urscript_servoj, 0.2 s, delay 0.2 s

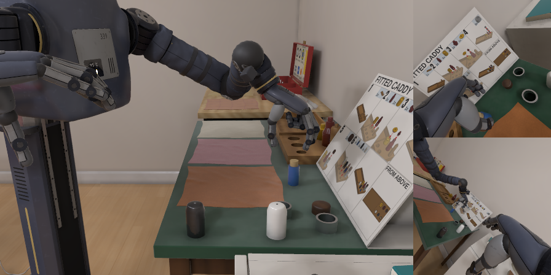R joints 87 114 -86 123 151 -50 -69, 359 -342 1032, 29 41 -87, 50 71 50, 96, tips 15 -12 123, 21 106 124, 4 106 125, -13 107 122, -28 104 102. L joints 50 36 -53 116 29 -99 64, 534 152 883, 0 0 -100, -99 -17 0, 58, tips 15 -10 124, 24 -82 126, 6 -83 125, -10 -40 66, -22 -39 60. Torso joints 638. Base. Camera 715 -664 1150, -42 86 -29, 90 43 -3
servoj([1.5117, 1.9879, -1.4947, 2.1518, 2.6302, -0.8753, -1.1994]) # right
rq_move(0) # right
set_thumb([0.015, -0.012, 0.123]) # right
set_index([0.021, 0.106, 0.124]) # right
set_middle([0.004, 0.106, 0.125]) # right
set_ring([-0.013, 0.107, 0.122]) # right
set_little([-0.028, 0.104, 0.102]) # right
servoj([0.8721, 0.6230, -0.9215, 2.0306, 0.5044, -1.7292, 1.1245]) # left
rq_move(102) # left
set_thumb([0.015, -0.010, 0.124]) # left
set_index([0.024, -0.082, 0.126]) # left
set_middle([0.006, -0.083, 0.125]) # left
set_ring([-0.010, -0.040, 0.066]) # left
set_little([-0.022, -0.039, 0.060]) # left
set_torso([0.638])
set_base([0.000, 0.000, 0.0000])

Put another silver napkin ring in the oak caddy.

servoj([0.9051, 0.4550, -1.0244, 1.9366, 0.4318, -1.7225, 1.1515]) # left
set_thumb([0.015, -0.011, 0.124]) # left
set_ring([-0.010, -0.040, 0.065]) # left
set_base([0.000, 0.000, -0.0004])
